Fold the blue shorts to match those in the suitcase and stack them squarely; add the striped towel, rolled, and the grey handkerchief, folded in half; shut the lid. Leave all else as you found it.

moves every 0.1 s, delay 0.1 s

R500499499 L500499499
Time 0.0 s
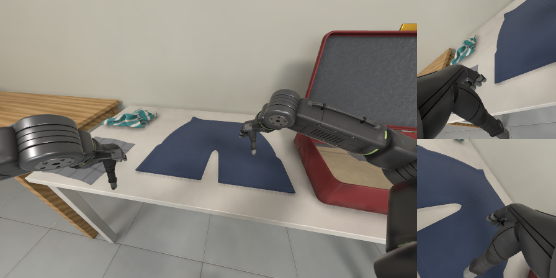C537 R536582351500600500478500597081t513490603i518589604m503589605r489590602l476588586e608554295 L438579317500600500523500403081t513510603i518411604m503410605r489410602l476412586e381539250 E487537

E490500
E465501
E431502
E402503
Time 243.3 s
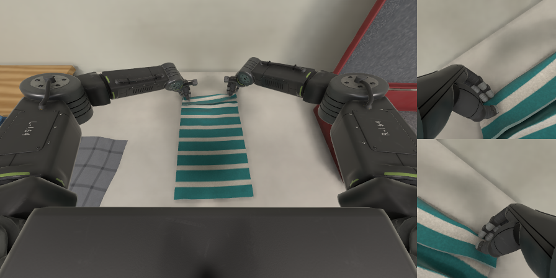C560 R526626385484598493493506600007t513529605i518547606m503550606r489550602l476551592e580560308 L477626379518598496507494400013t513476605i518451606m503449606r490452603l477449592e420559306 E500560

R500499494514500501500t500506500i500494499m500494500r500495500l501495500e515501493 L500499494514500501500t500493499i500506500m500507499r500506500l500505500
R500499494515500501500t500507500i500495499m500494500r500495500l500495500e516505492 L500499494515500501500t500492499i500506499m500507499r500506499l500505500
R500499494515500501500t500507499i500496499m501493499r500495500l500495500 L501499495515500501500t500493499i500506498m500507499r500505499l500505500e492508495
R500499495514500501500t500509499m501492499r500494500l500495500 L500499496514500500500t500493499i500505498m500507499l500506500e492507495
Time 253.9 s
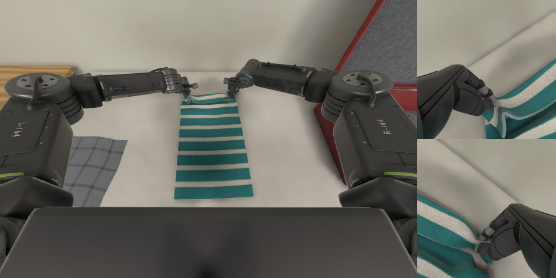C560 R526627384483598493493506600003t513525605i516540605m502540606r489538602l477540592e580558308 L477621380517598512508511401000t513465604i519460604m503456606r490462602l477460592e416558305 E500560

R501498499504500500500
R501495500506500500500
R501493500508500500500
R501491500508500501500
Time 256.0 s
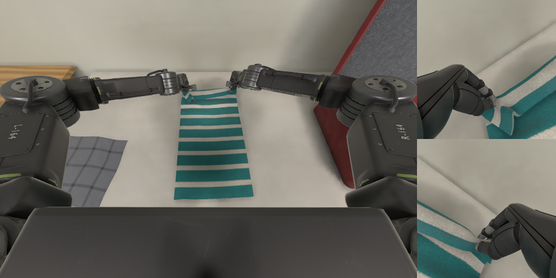C560 R527618386482596520494479598002t513527605i517541605m502540606r489538602l477540592e589558304 L476617381516596525505524403000t513465604i519460604m503456606r490462602l477460592e413559303 E500560

R500492496513501501500 L500492498514501501500
R500493495512500501500 L500494497514501501500
R500494495510500501500 L500494497512500500500e496508496
R500495496508500501500 L500496497510500500500e497506497
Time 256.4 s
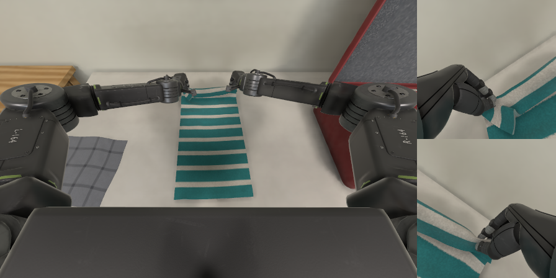C560 R527616385481593533495466594002t513527604i517542605m502540606r489538602l477540592e592561302 L476615382515591539504539408000t513465604i519460604m503456606r490462602l477460592e411562301 E500560

R500496496507500500500 L500496498508500500500
hold
hold
hold
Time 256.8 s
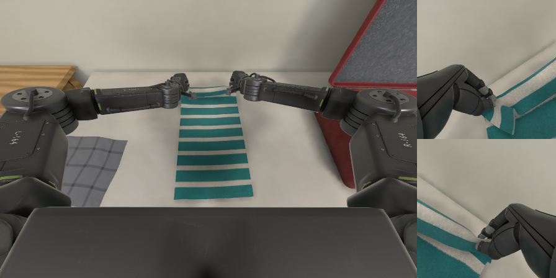C560 R527614385481590539495459591002t513527604i517542605m502540606r489538602l477540592e594563301 L476614381515587546504546411000t513465604i519460605m502456606r490462602l477460592e410563300 E500560

hold
hold
R500501498501500501500 L499501498502500501500
R500504497503500501500 L499504496504499502500
R500507495505501500500 L499507494507498503500
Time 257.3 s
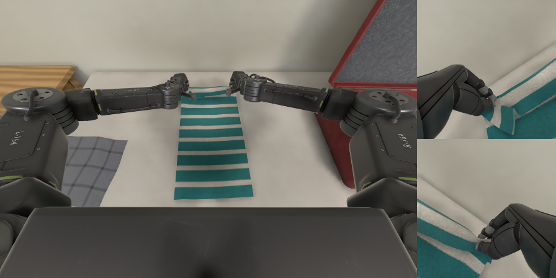C560 R527615385481590540496459591002t513527604i517542605m502540606r489538602l477540592e594564300 L476614381514587547504547412000t513465604i519460605m502456606r490462602l477460592e410563300 E500560

R500509493507501500500 L500508493509498504500
R501510492507500500500 L500508492510498504500
R501509491508500501500 L500508490510498504500
R500507490509500501500i499485493 L500507489510498502500
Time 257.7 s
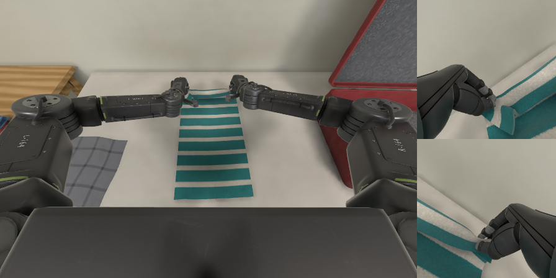C560 R527617383481587546496453588001t513527604i517542605m502540606r489538602l477540592e595568299 L476617380510583555503555417000t513465604i519460605m502456606r490462602l477460592e410567300 E500560

R500506488509500501500 L500506488509499501500
R500505487509500500500e504513492 L500506488508499501500m501508496
R500504486509500500500 L500505487508500501500
R500504487509500500500 L500505487507500500500
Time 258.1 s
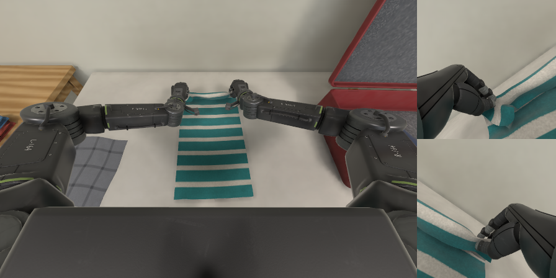C560 R527619380480582554496444583001t514528604i518542606m502540606r489538602l477540592e596573296 L476619377507577563503563423000t513465604i519460605m502456606r490462602l477460592e410572298 E500560

R499505487508500501500 L500505487507500500500e499507496
R499504487507500501500 L500505487505500499500
R500505487506500500500 L500505487504501499500
R500505487505500500500 L500505488
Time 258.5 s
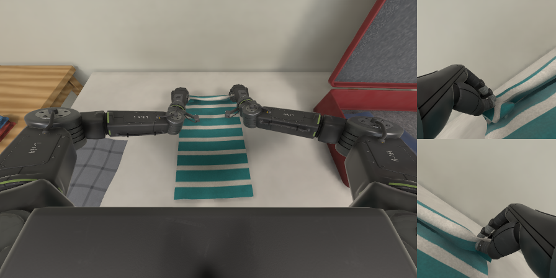C560 R527621376480577561497437578001t514528604i518543606m502540607r489538602l477540592e597577293 L476620373508573568503568427000t513465604i519460604m502456606r490462602l477460592e410575297 E500560

R500504488505500500500 L500505488502501499500
R500504489504500500500 L500505489502501499500
R500503491504500500500 L500504490
R500503492 L500503492501501499500
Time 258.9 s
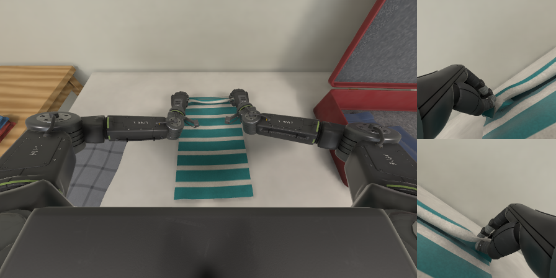C560 R527622373480574565497434575001t514528604i518543606m502540607r489538602l477540592e598580291 L476622369509571570503570429000t513465604i519460605m502456606r490462602l477460592e409576295 E500560

R500502494502500500500 L500502493
R500501496
hold
hold
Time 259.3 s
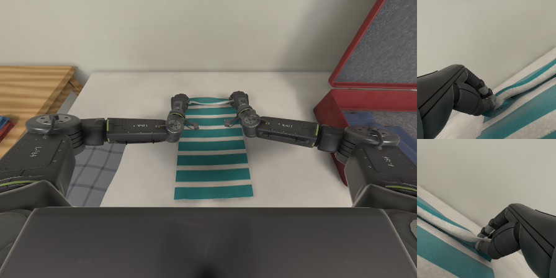C560 R527623371480572566497432573001t514528604i518543606m502540607r489538602l477540592e599582290 L476623368510570570503570429000t513465604i519460605m502456606r490462602l477460592e408577294 E500560

hold
R500500497 L500501499
R500501496 L500502498499500500500
R500501495499500500500 L501502497498500500500
R500501495 L501502497497500500500
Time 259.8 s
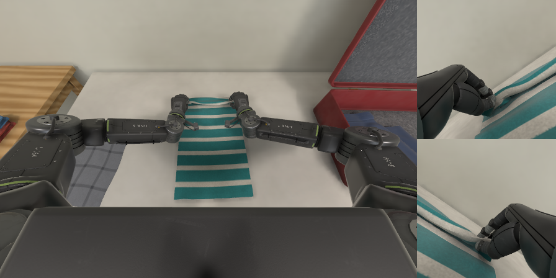C560 R527624371480572566497432573001t514528604i518543606m502540607r489538602l477540592e599582289 L476623367510571570503570429000t513464604i519460605m502456606r490462602l477460592e408578294 E500560

R500501495
hold
hold
R500499499
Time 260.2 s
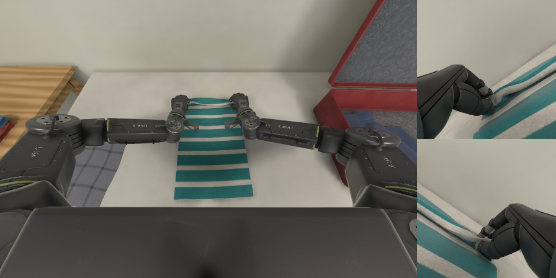C560 R527624369480573565497433574001t514528604i518543606m502540607r489538602l477540592e599582289 L476624367510572568503568427000t512464604i519460605m502456606r490462602l477460592e408578294 E500560

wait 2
R500496499499500500500t501519493i498487494m502494496r500501500l500501500 L500497499t502487494i498506497m502506497r500499501l500499500
R500493498498500500500t500511497i499496498m502501498r500507500l499504500 L500494498499500499500t501496497i499500499m501500498r499493501l499495500
R500489497496500500500t499501499i499508500m501510499r500511501l499513500 L500490496496500499500t500507500i500490501m501493499r499485502l499488500
R499486495493500500500t498497500i499512500m501510498r500512500l500514500 L500487495492501498500t500510501i500488500m501491499r500489500l500486501
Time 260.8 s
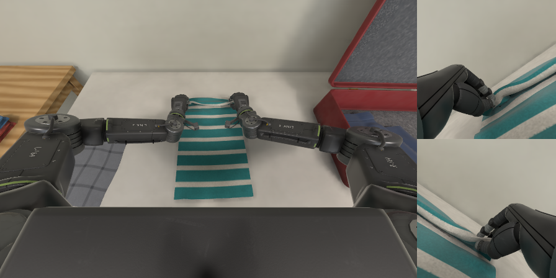C560 R527623369479574564497434575003t514529604i519544606m502543606r489542602l476543592e599581289 L476623367511573568504568427000t513465603i518458605m503455606r489457603l476457592e408577294 E500560

R499485494490500499500t498495501i499509499m501510499r500509500e506481506 L500485494489501498500t500512502i500488501m501492500r501493499l500492500e492482503
R499485494488499499500t499496501m501506500l501505500e505478508 L501484495487501498500t500507501i499491500m501495500r501496499l501495499
R498487497486499499500i500501500m500502500r500503500 L501486497485501498500t500502500i499494500l501498499
R498488501484500499500 L501488501483501499500
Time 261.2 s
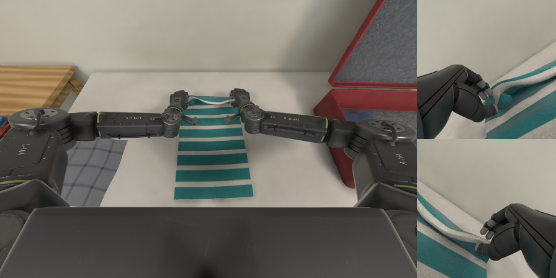C560 R527619368480580556496442581017t512525605i518554605m504554605r489553602l477555592e601576290 L476619365513580559504559419018t513476604i518445605m504444606r490447602l476446592e405572295 E500560

R498489504482500499500i500499500 L502489504482501499500
R498490507482500499500 L502491507482501499500i500500501m500501499
R498492509481500499500 L502492508482501498500
R497493510481500499500 L502493509481500498500i500502500m499502499
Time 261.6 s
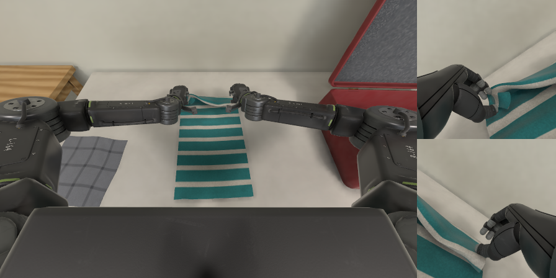C560 R526616369481590540496459591017t512525605i518554605m503554605r489554602l477556592e601569294 L477616366514590542504542409019t513475604i517443605m504444605r490446602l477445591e405566296 E500560

R497494510481500499500 L502494510481500498500i500503499m499502500e509478511
R497495511482500500500e487476515 L503495511481500498500i500503500
R498497511482500500500 L502496512482500499500
R498497512482500499500 L503497513482501499500
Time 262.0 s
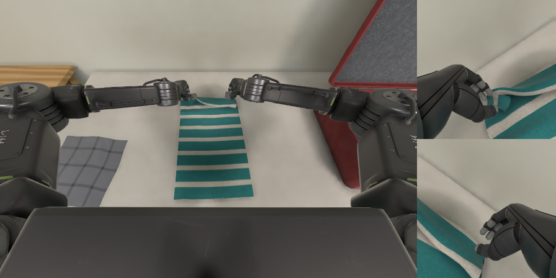C560 R526615372482596520496479598017t512524605i518554605m503554605r489554602l477556592e597562298 L478615369517596522505522402016t513475604i517446605m503446605r490446602l477445591e407559299 E500560

R498499513481500499500 L502498514482501499500
R497499514482500499500 L502499515482500499500
R497499514483500500500 L502499515483500499500
R497500513485500500500 L503500513485500499500
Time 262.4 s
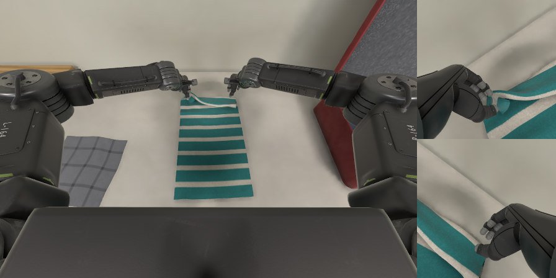C560 R525615376483599500495499600017t512524605i518554605m503554605r489554602l477556592e591557303 L478615373518598502504501400016t513475604i517447606m503447605r490446602l477445591e412555303 E500560

R498500510488500500500 L502500510488500499500
R498500507491500500500 L502500507491500500500
R499500504 L501500504
hold
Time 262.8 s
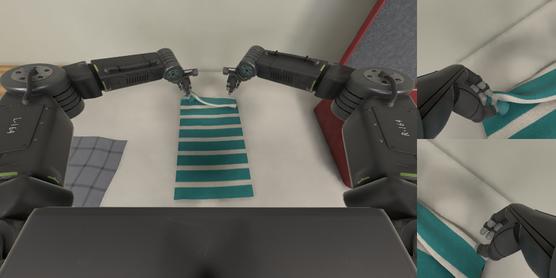C560 R524615379483598487495513599017t512524605i518554605m503554605r489554602l477556592e585555306 L479616376518598489504488401016t513475604i517447606m503447605r490446602l477445591e418554306 E500560

L500499500499500500500
hold
hold
hold
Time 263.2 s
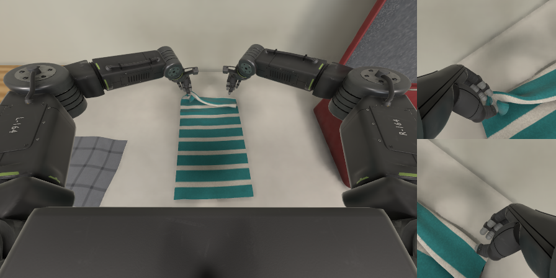C560 R524616379483597486495514599017t512524605i518554605m503554605r489554602l477556592e584556307 L479616377518597487504486401016t513475604i517447606m503447605r490446602l477445591e419554306 E500560

L499500499504500500500
L498501498507500501500
L496502496512500502500e491500496
L496502495516500502500e489501495
L496503494518500502500
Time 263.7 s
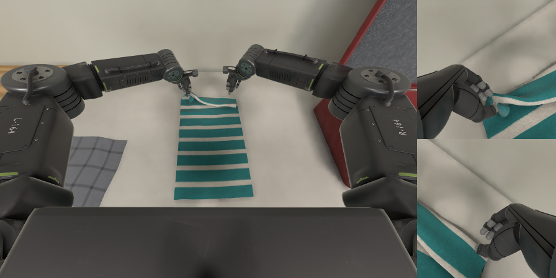C560 R524616379483597486495514599017t512524605i518554605m503554605r489554602l477556592e584556307 L478616377517598493505492400016t513475604i517447606m503447605r490446602l477445591e417554306 E500560

L496504493519500502500
L496505493519500503500
L497505492519500503500
L498505491520500502500
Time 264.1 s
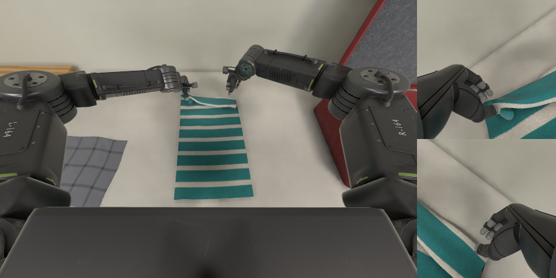C560 R524616379483597486495514599017t512524605i518554605m503554605r489554602l477556592e584556307 L477618376514598513505513401016t513475604i517447606m503447605r490446602l477445591e413556303 E500560

L498506489520500501500
L498507488520500500500e492521491
L498508486520500500500
L499508485519500500500
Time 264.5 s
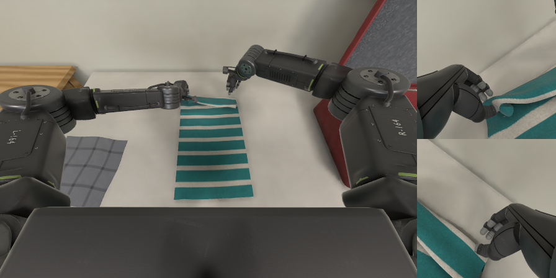C560 R524616379483597486495514599017t512524605i518554605m503554605r489554602l477556592e584556307 L476620374512593534504534406016t513475604i517447606m503447605r490446602l477445591e409563300 E500560

L499507484517500500500
L499506484
L500506485505500500500
L500505485500500500500
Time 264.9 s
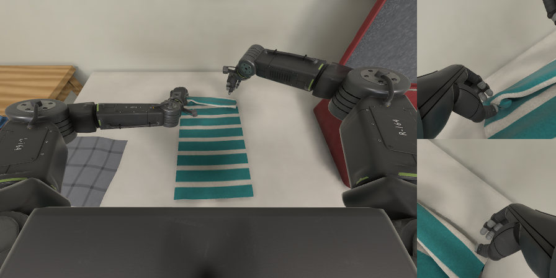C560 R524616379483597486495514599017t512524605i518554605m503554605r489554602l477556592e584556307 L476621370512585551504551414016t513475604i517447606m503447605r490446602l477445591e407569297 E500560

L500504486498500500500
L500502488493500500500
L500501491489500500500
L501499493486500500500e500486505
